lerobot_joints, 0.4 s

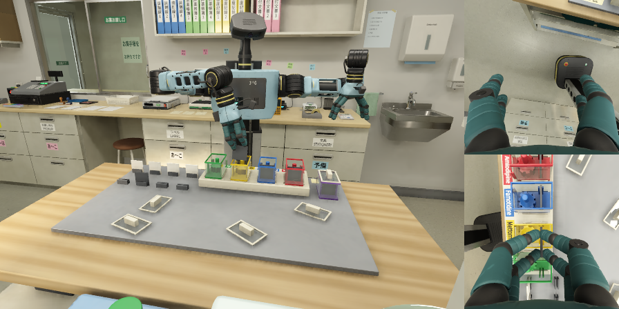R joints 97 25 -89 78 103 -80 64, 545 -31 1018, 6 29 -95, 98 -18 1, 0, tips 18 -9 130, 19 4 129, -19 8 131, -19 -8 131. L joints 116 102 -88 125 -78 116 -65, 301 420 1065, 0 0 -100, 0 -100 0, 112, tips 19 66 131, 19 -66 131, -19 -66 131, -19 66 131. Torso joints 673. Base. Camera 1382 -48 1281, -94 -1 -34, -1 100 0
{"right_j1.pos": 97.4, "right_j2.pos": 24.8, "right_j3.pos": -88.6, "right_j4.pos": 78.4, "right_j5.pos": 102.9, "right_j6.pos": -79.7, "right_j7.pos": 63.8, "right_grip.pos": 0, "right_thumb_x.pos": 18.5, "right_thumb_y.pos": -8.6, "right_thumb_z.pos": 129.7, "right_index_x.pos": 18.6, "right_index_y.pos": 4.4, "right_index_z.pos": 128.6, "right_middle_x.pos": -18.6, "right_middle_y.pos": 7.7, "right_middle_z.pos": 130.9, "right_ring_x.pos": -18.6, "right_ring_y.pos": -8.0, "right_ring_z.pos": 130.9, "left_j1.pos": 115.9, "left_j2.pos": 102.5, "left_j3.pos": -87.6, "left_j4.pos": 125.0, "left_j5.pos": -77.8, "left_j6.pos": 115.7, "left_j7.pos": -64.7, "left_grip.pos": 100, "left_thumb_x.pos": 18.6, "left_thumb_y.pos": 66.1, "left_thumb_z.pos": 131.0, "left_index_x.pos": 18.6, "left_index_y.pos": -66.1, "left_index_z.pos": 131.0, "left_middle_x.pos": -18.6, "left_middle_y.pos": -66.1, "left_middle_z.pos": 131.0, "left_ring_x.pos": -18.6, "left_ring_y.pos": 66.1, "left_ring_z.pos": 131.0, "t1.pos": 673.3, "forward.pos": 0.0, "left.pos": 0.0, "turn_left.pos": 0.0}

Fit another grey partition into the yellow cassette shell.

{"right_j1.pos": 96.2, "right_j2.pos": 26.5, "right_j3.pos": -87.8, "right_j4.pos": 79.9, "right_j5.pos": 103.1, "right_j6.pos": -77.6, "right_j7.pos": 63.5, "right_grip.pos": 0, "right_thumb_x.pos": 18.4, "right_thumb_y.pos": -9.0, "right_thumb_z.pos": 129.5, "right_index_x.pos": 18.6, "right_index_y.pos": 4.7, "right_index_z.pos": 128.6, "right_middle_x.pos": -18.6, "right_middle_y.pos": 3.5, "right_middle_z.pos": 128.8, "right_ring_x.pos": -18.6, "right_ring_y.pos": -3.6, "right_ring_z.pos": 128.8, "left_j1.pos": 115.9, "left_j2.pos": 102.5, "left_j3.pos": -87.6, "left_j4.pos": 125.0, "left_j5.pos": -77.9, "left_j6.pos": 115.7, "left_j7.pos": -64.7, "left_grip.pos": 100, "left_thumb_x.pos": 18.6, "left_thumb_y.pos": 66.1, "left_thumb_z.pos": 131.0, "left_index_x.pos": 18.6, "left_index_y.pos": -66.1, "left_index_z.pos": 131.0, "left_middle_x.pos": -18.6, "left_middle_y.pos": -66.1, "left_middle_z.pos": 131.0, "left_ring_x.pos": -18.6, "left_ring_y.pos": 66.2, "left_ring_z.pos": 131.0, "t1.pos": 673.3, "forward.pos": 0.1, "left.pos": 0.0, "turn_left.pos": 0.0}
